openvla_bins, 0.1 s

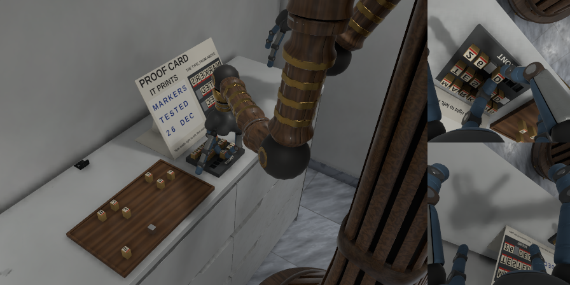R 291 -339 1566, -1 78 62, -74 41 -53, 195, tips 0 -110 179, 109 0 179, 0 109 179, -109 0 179. L 33 30 1389, -1 78 62, 81 37 -46, 16, tips 0 17 179, 137 0 165, 0 -19 179, -137 0 165. Camera 1826, 1 -78 -62

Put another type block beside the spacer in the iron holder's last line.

128 128 128 128 128 128 255 128 128 128 128 128 128 128 128 128 128 128 128 128 128 128 128 128 128 17 128 129 129 128 128 128 128 126 130 128 128 128
